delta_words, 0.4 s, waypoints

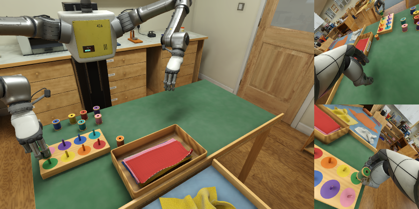R -385 494 439, 0 100 0, 54 0 -84, 25, tips 15 29 134, 26 72 136, 7 69 135, -11 47 60. L 79 424 837, 0 100 0, 30 0 95, 50, tips 13 -18 134, 25 -84 135, 7 -83 135, -11 -84 131. Base. Camera 1360, 2 55 84, 100 -4 0

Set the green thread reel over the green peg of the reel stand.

R right 3 down 6 near 1 tipaway 0 close 15t499517495i498490497m500495499r500500500 L right 0 tipaway 0 close 1t500500500i500500500m500499500r500499500 B500500500
